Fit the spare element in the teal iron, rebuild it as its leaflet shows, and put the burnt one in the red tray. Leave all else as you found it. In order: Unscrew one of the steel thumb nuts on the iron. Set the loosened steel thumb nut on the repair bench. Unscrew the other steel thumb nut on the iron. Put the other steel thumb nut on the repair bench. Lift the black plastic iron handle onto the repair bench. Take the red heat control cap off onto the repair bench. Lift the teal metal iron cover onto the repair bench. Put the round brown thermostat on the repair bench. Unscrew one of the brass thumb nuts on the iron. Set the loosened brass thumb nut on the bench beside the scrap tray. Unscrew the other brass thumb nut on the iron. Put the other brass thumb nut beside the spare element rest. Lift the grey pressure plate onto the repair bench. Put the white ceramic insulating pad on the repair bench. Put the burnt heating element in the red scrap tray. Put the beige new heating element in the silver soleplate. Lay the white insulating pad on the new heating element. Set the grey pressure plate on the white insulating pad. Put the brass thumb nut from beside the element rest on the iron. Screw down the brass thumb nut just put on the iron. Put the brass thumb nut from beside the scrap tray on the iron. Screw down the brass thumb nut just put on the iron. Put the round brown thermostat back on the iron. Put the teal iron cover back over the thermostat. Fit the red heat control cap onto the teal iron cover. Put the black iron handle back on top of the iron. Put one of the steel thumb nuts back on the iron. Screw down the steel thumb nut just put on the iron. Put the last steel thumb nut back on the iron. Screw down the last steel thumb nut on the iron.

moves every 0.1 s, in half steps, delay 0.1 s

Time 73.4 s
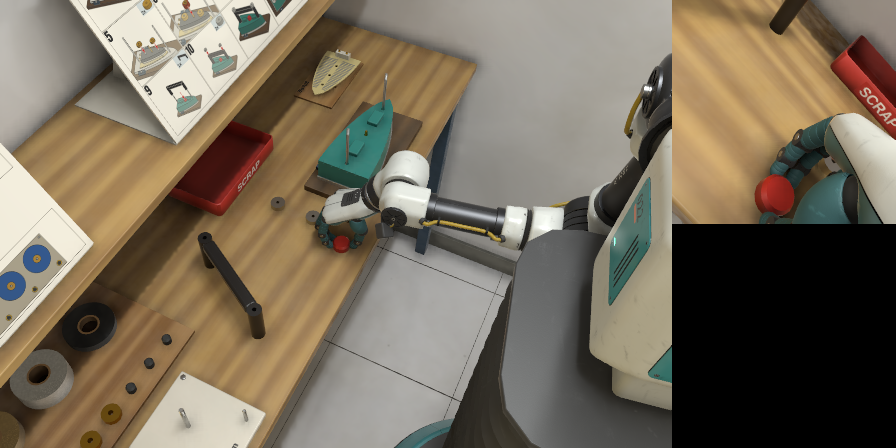C553 R510761436500600500402500519030t515524624i523569625m505568625r490543556l478542551e605703398

Rt500469499i500533499m500529500r500497504l500499503
Rt501456494i500542495m500535500r500498506l501498506
Rt501470495i499535492m501524499l500500503
Rt500490499i500511497m501515499r500500503l500500503
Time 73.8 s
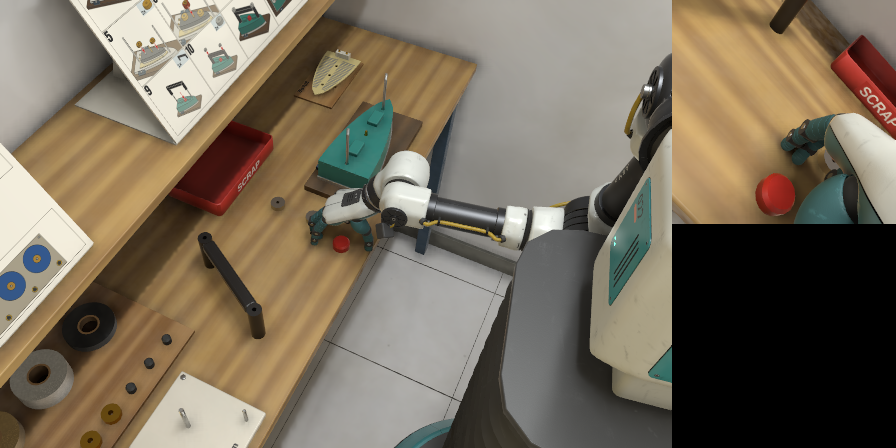C553 R510761436500600500402500519096t516483621i523612622m506603626r490540562l478540556e605703398

Rt500504502i501496502m501509499r500500502l500500502
Ri501491504r500500502
R498494499t500504502r500500502
R498474499m500500499r500500502l501500501
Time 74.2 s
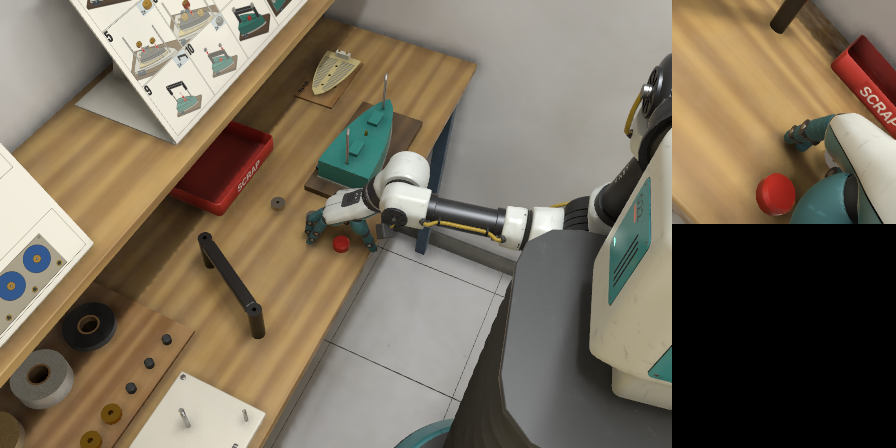C553 R510761436500600500402500519096t515487623i524607624m507611625r490540564l478540558e605704398

R500452503m500497500
R510434520505506504500m500496501
R518424542508510509500m500496501l500499501
R528420562509512512500
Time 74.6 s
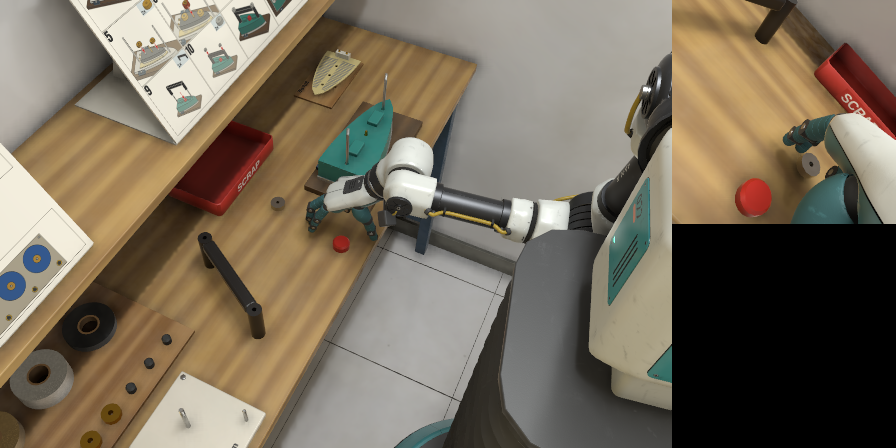C553 R512750440497600503403497522096t515488623i523606624m507608625r490540566l479539559e610702403

R533420575508512513500
R533422583508514513500
R527428586507514510500
R518442592505514506500
